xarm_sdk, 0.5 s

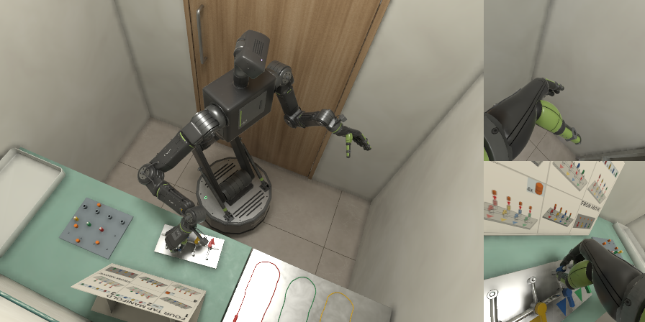R 292 -590 62, 2 -1 -100, -19 -98 1, 1, tips 16 35 124, 17 58 125, 7 45 63, -10 42 56, -22 42 51. L 522 278 184, 82 -30 -49, -29 -95 9, 96, tips 15 12 123, 21 -106 124, 4 -106 125, -13 -107 122, -28 -104 102. Base. Camera 757 -723 1542, -35 36 -86, 68 73 3
right.set_servo_cartesian([291.9, -589.6, 62.2, 179.4, -1.1, -11.0])
right.set_gripper_position(13)
right.move_thumb(16.0, 35.0, 124.0)
right.move_index(16.7, 58.2, 125.0)
right.move_middle(6.7, 44.7, 63.2)
right.move_ring(-10.3, 41.9, 56.4)
right.move_little(-21.8, 41.6, 50.8)
left.set_servo_cartesian([521.8, 278.1, 183.5, 169.6, -59.8, -7.8])
left.set_gripper_position(850)
left.move_thumb(15.0, 12.0, 123.1)
left.move_index(21.1, -105.7, 124.2)
left.move_middle(4.0, -106.2, 125.3)
left.move_ring(-12.6, -106.9, 121.5)
left.move_little(-28.2, -104.4, 102.2)
base.move(0.0, 0.0, 0.0)

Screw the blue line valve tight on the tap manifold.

right.set_servo_cartesian([292.5, -590.7, 63.1, 179.9, 0.3, -9.0])
right.set_gripper_position(52)
right.move_thumb(15.5, 30.9, 124.1)
right.move_index(16.3, 62.2, 125.0)
right.move_middle(6.6, 44.7, 63.1)
right.move_ring(-10.3, 41.1, 56.2)
right.move_little(-21.4, 41.6, 50.7)
left.set_servo_cartesian([522.1, 278.0, 183.3, 169.6, -59.9, -7.8])
base.move(0.1, 0.0, 0.0)
